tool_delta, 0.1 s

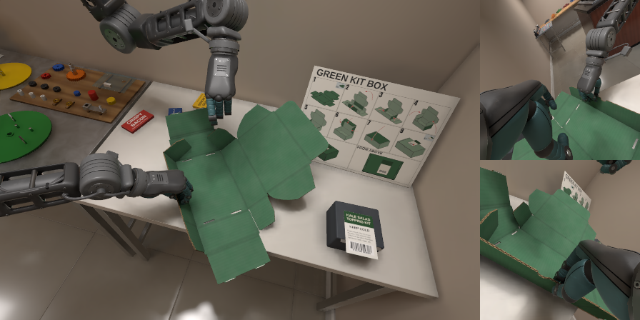R -127 591 325, 18 98 6, 93 -19 32, 0, tips 14 35 124, 22 47 124, 5 49 123, -12 49 122. L -33 402 446, 0 100 0, 3 0 100, 31, tips 16 -16 107, 16 -79 107, 6 -44 74, -10 -40 66. Base. Camera 1455, 5 79 61, 100 -7 0

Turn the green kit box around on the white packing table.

R517497501501496519500t503528488i497481490m500499499r501493497 L500500500500500500499t500501500i500500500m500501500r501500500 B500500500
